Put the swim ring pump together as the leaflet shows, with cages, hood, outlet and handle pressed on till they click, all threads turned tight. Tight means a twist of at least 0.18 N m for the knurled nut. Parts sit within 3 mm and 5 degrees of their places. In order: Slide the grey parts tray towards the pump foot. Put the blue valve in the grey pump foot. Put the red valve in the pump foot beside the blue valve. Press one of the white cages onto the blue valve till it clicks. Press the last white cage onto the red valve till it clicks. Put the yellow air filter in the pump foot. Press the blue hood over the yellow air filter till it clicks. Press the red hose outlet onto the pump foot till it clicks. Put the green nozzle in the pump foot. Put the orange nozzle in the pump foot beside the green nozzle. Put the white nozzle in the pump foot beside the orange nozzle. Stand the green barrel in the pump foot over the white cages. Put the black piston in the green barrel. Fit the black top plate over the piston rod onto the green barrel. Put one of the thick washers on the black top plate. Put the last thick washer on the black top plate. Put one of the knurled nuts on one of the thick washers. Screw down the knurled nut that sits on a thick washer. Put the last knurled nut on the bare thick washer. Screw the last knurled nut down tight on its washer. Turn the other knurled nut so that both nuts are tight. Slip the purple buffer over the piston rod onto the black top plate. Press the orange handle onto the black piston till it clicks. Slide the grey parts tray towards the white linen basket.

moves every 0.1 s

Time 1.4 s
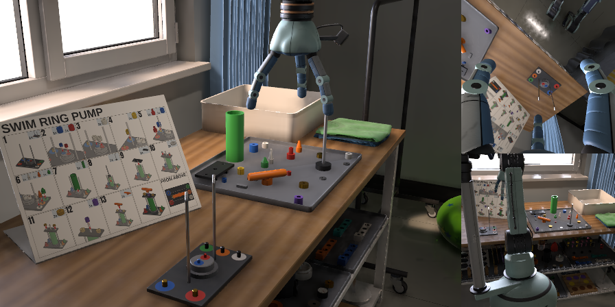C519 R530558500500600501469500405142t500418647i571541647m429541647e605489457

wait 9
Rt500501500i499500500m501500500
R500498500t500512500i490494500m510494500
R500496500
Rt500511499i491495499m509495499
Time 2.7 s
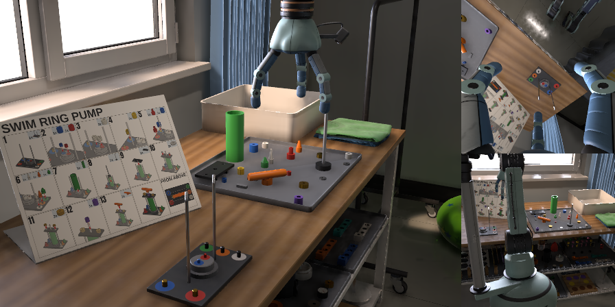C519 R530557500500600501469500405126t500429647i561535647m439535647e605489457

Rt500507499i491495499m509495499
Rt500506500i490495500m510495500
Rt500505500i490494500m510494500
Rt500506500i489494500m511494500
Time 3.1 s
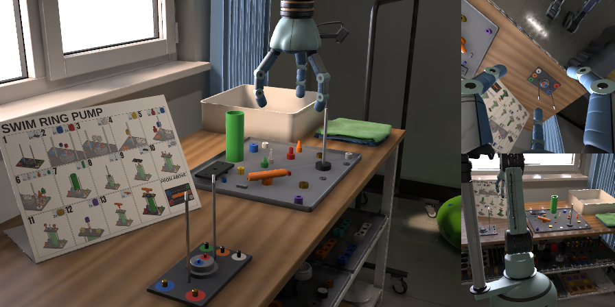C519 R530557500500600501469500405105t500437647i551530647m449530647e605489457

Rt500507500i490494500m510494500
Rt500508500i490494500m510494500 B501498500
Rt500508500i490494500m510494500 B503493500
Rt500508500i490494500m510494500 B504488500
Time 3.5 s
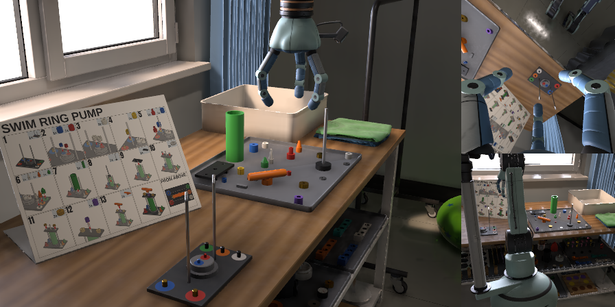C519 R530557502500600501469501405080t500446646i539523647m461523647e605489458

Rt500509500i490494500m510494500 B506483500
Rt500510500i490494500m510494500 B508479500
Rt500512500i490494500m510494500 B509476500
Rt500512500i489494500m511494500 B510472500
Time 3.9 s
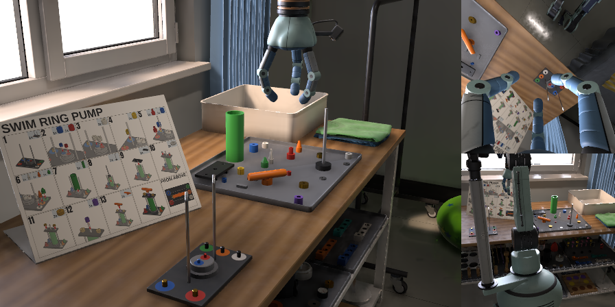C519 R529557512500600501469501405054t500459647i527516647m473516647e605489467

Rt500512500i489494500m511494500 B512469499
Rt500512500i490494500m509494500 B513467499
Rt500512500i495497500m505497500 B513465500
Rt500512500i497498500m503498500 B513463500
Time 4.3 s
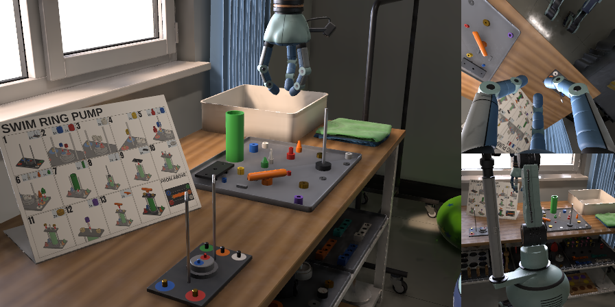C519 R529557528500600501469501405029t500473647i518510647m482510647e604489482

Rt500503499i495497498m505497498 B514463500
Rt500510495i484490491m517490491 B514463500
Rt500503499i496498498m504498498 B514464500
Rt500512496i489494494m511494494 B513465499
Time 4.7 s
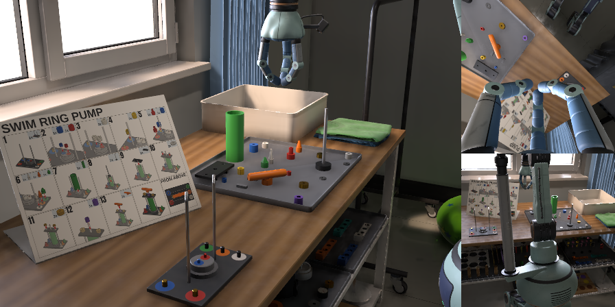C519 R528557546500600501469500405009t500482644i508505642m492505642e603489500

Rt500516493i486492490m514492490 B512467499
Rt500497502i505503503m495503503 B511470500
Rt500492505i511507506m489507506 B510473500
B509476500
